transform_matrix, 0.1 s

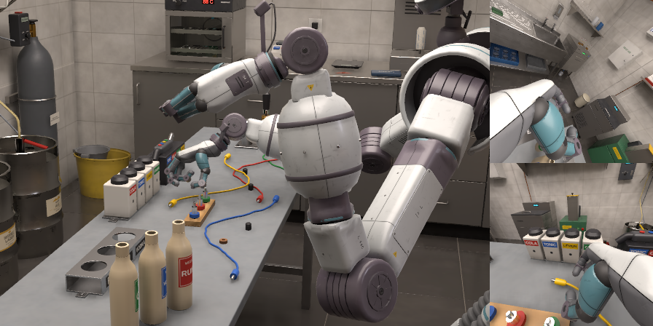R 917 -98 847, -8 54 -84, 99 16 1, 20, tips 24 30 133, 25 87 136, 8 54 92. L 477 661 1304, 90 -20 -39, -10 -96 27, 20, tips 24 -30 133, 25 -87 135, 9 -54 93. Base. Camera -229 1807 1586, 42 -86 -28, -89 -45 1
right matrix: -0.142 0.987 -0.081 0.917 0.826 0.163 0.540 -0.098 0.546 0.010 -0.838 0.847; gripper: 0.020; thumb: 0.024 0.030 0.133; index: 0.025 0.087 0.136; middle: 0.008 0.054 0.092
left matrix: 0.433 -0.097 0.896 0.477 0.207 -0.957 -0.203 0.661 0.877 0.273 -0.395 1.304; gripper: 0.020; thumb: 0.024 -0.030 0.133; index: 0.025 -0.087 0.135; middle: 0.009 -0.054 0.093
base: 0.000 0.000 0.000

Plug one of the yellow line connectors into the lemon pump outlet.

right matrix: -0.142 0.987 -0.081 0.919 0.826 0.163 0.540 -0.093 0.546 0.009 -0.838 0.844; gripper: 0.021; index: 0.025 0.087 0.135
left matrix: 0.433 -0.096 0.896 0.478 0.207 -0.957 -0.203 0.661 0.877 0.273 -0.395 1.304; middle: 0.008 -0.054 0.094
